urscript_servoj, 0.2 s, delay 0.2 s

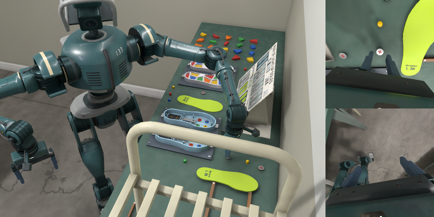R joints 82 93 -85 128 89 -88 36, 307 -383 972, -1 0 -100, -2 -100 0, 110. L joints 82 46 -96 72 89 -78 52, 550 323 886, 0 0 -100, 43 -90 0, 36. Torso joints 415. Base. Camera 1137 -343 1850, -66 39 -65, 53 85 -2
servoj([1.4371, 1.6257, -1.4765, 2.2397, 1.5603, -1.5442, 0.6317]) # right
rq_move(0) # right
servoj([1.4380, 0.7961, -1.6686, 1.2517, 1.5470, -1.3582, 0.9024]) # left
rq_move(172) # left
set_torso([0.415])
set_base([0.000, 0.000, 0.0000])

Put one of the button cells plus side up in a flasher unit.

servoj([1.3855, 0.7737, -1.6747, 1.2201, 1.5205, -1.3079, 0.9008]) # left
